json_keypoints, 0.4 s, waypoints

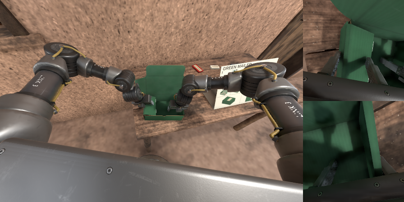R 511 -104 15, 18 5 -98, 15 -99 -2, 80. L 495 90 72, 36 -28 -89, 3 -95 31, 59. Base. Head 8 55. Camera 119 10 651, 57 8 -82, 14 -99 0
{"right": {"points": [488.7, -109.8, 133.0, 503.5, -54.4, 16.3, 518.1, -153.2, 14.0]}, "left": {"points": [452.1, 123.4, 179.3, 496.4, 52.7, 84.5, 494.1, 127.7, 60.3]}, "base": [0.0, 0.0, 0.000], "head": [0.141, 0.959]}

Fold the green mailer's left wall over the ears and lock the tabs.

{"right": {"points": [488.7, -107.9, 121.1, 503.7, -56.3, 2.7, 518.4, -155.4, 3.8]}, "left": {"points": [466.3, 71.8, 148.2, 500.1, 56.8, 29.4, 488.6, 121.3, 36.3]}, "base": [-0.1, 0.0, 0.000], "head": [0.138, 0.958]}
